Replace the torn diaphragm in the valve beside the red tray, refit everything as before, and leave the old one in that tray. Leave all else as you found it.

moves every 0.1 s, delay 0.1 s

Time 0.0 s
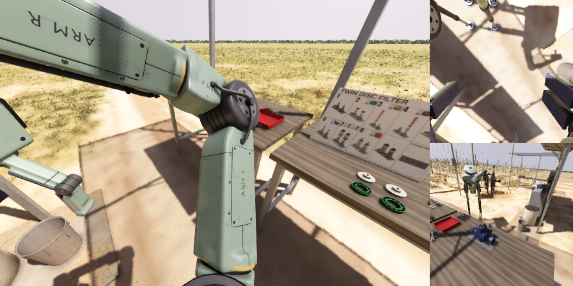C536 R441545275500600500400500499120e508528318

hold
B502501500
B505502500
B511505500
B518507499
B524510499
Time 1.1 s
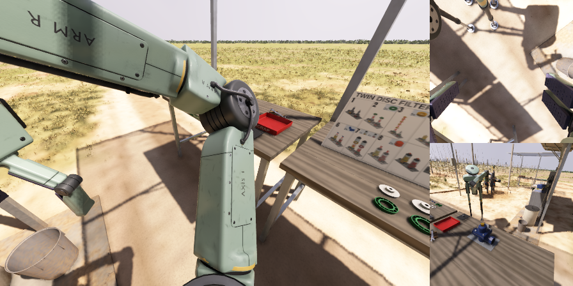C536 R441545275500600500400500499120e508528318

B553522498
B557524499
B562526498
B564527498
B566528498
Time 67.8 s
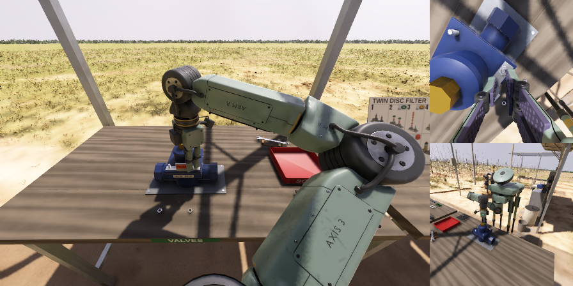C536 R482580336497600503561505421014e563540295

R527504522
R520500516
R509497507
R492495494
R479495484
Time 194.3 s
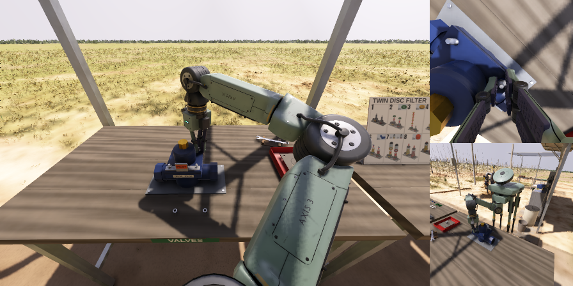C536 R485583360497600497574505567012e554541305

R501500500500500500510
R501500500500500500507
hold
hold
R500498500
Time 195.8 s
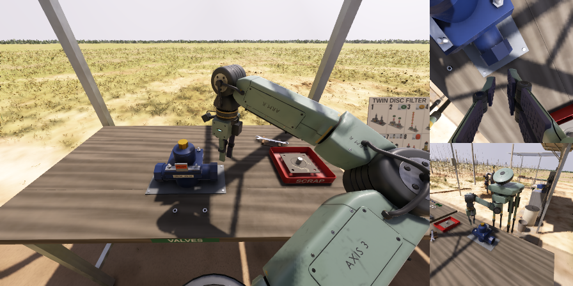C536 R512584343499600501547499588019e575549283

R489533452499483499500e516515480
R472533452499482500500e506500486
R461532454499481500500e499496499
R459530459499482500500
R465526469499486500500
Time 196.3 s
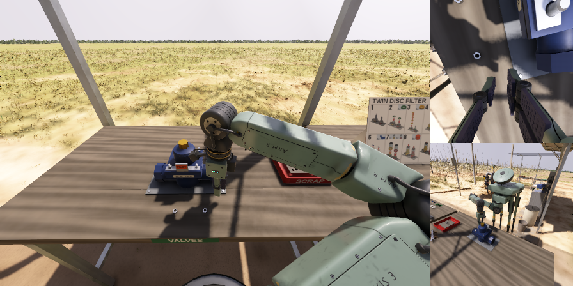C536 R499600320501600501518499598019e579552279

R475521479499490501500
R487512489499494501500
hold
hold
hold
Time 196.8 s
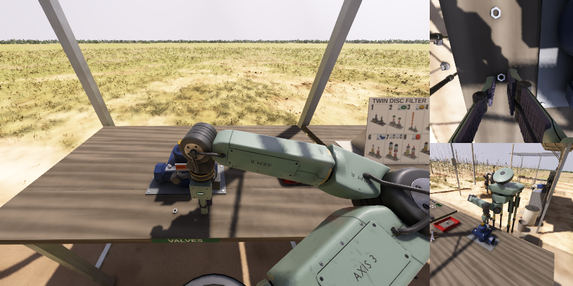C536 R493606314500600500508500600019e577553283

R499505500500501500505
R499511500
R499513500500501500500
R500511500
R500507500
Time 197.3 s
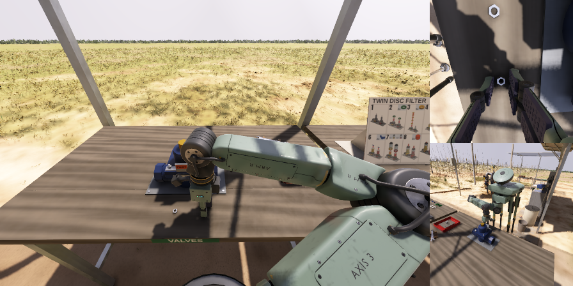C536 R492610314500600500509500600024e577555284

hold
hold
hold
R500500500500500500483
hold
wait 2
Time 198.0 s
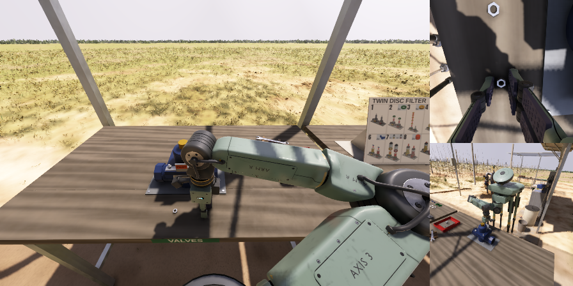C536 R492611314500600500509500600017e577555284

hold
hold
R500494501500502500500
R501484502500505500500
R504471509500514500500
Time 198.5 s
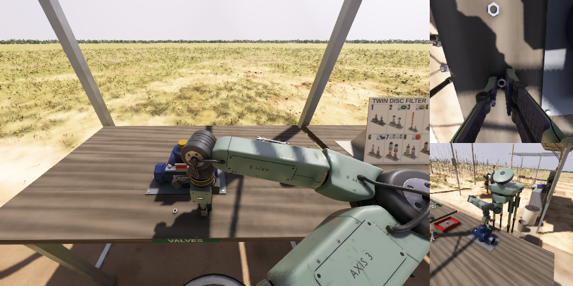C536 R492609314500600500511500599012e577553284

R509460519500526500500
R509452530500536500500e490469492
R505447536500541500500e485474504
R494449537500542500500e478478519
R481455534500540500500e473485532
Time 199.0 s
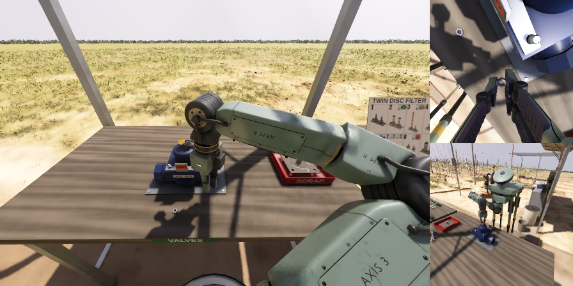C536 R495586327500600500561500579012e571541284

R474469527500535500500e472489533
R475488519500528500500e477494526
R483501511501518500500e487499516
R492503505501508500500
R498501501
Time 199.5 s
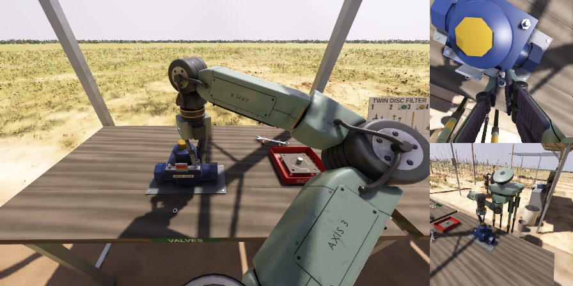C536 R485576337500600500591500541012e562538295

hold
hold
R499505500
R499510499501500501500
R500512499
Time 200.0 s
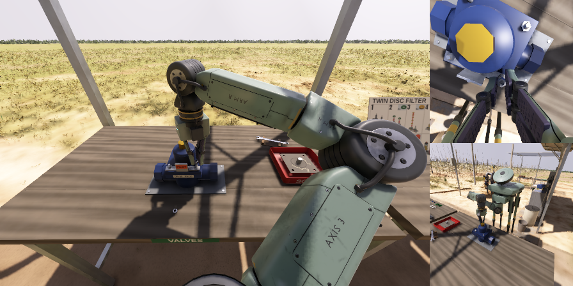C536 R485579337500600501591500541012e562539295

R501510499501504501500
R500507500501525502500e504506500
R500503500500548502500e503505500
R500501500500561503500e502501497
R500501500499563503500e502499496
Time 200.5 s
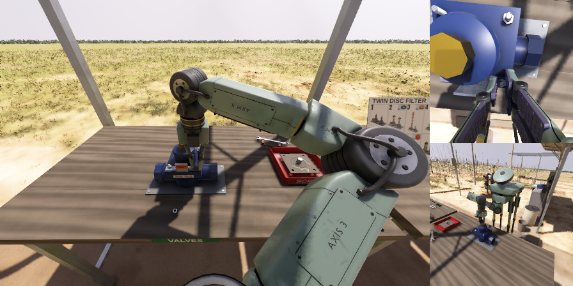C536 R485581337498600503599503487012e564540294

R500501500499563503500e502503500
R500501500498560502500e501502501
R500501500498539501500
R500501500499516501500
hold
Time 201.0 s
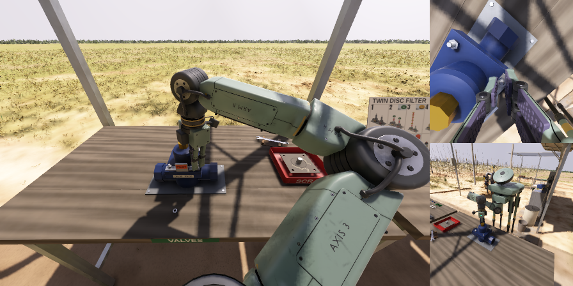C536 R485581338497600503561504420012e564540293

R500501500500500500500
R500501500500500500510
R500501500500500500503
R500500500
R500495500
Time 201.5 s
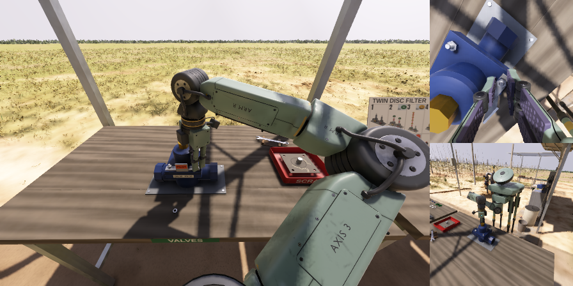C536 R485582337497600503560504420015e565540293

R502491501500499500500e499501502
R509494508
R515500515
R508505508
R493507496
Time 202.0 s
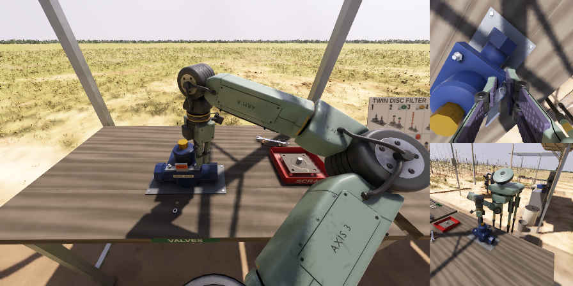C536 R489580341497600503560504420015e565542293

R479505485
R474504481e491499511
R480500486e493506513
R493497495e497510511
R510495508e503510503
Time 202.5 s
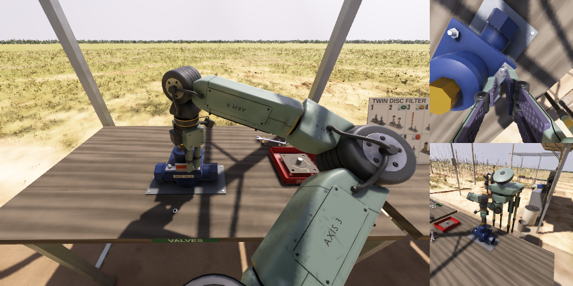C536 R481580335497600503561504421015e563541297

R521496516e508509497
R524501518e509509495
R517506513e507508497
R504508502e503505500
R490507492
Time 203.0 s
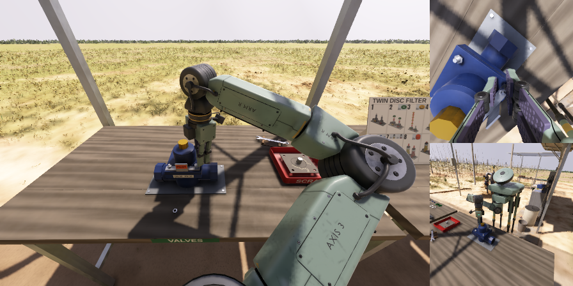C536 R490580341497600503560504420014e566546296

R478505484
R473504481
R481498487
R492493496
R508492509
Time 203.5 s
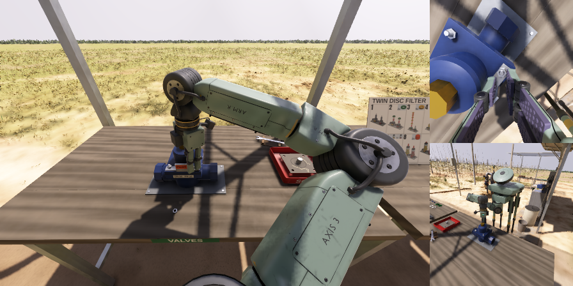C536 R482580335497600503561504421015e563543298

R520495516
R524501518
R517506513
R503508503
R490507492
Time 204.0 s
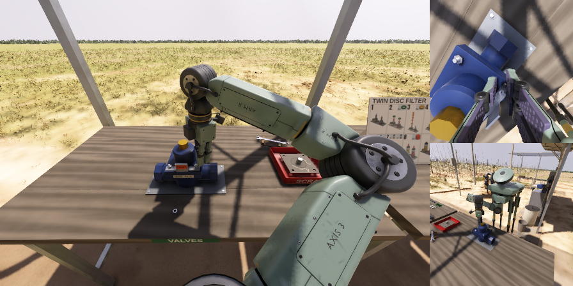C536 R489580341496600503560505420015e566546296

R479505484e493497506
R474503482e490495508
R480496487
R491492495
R508492508
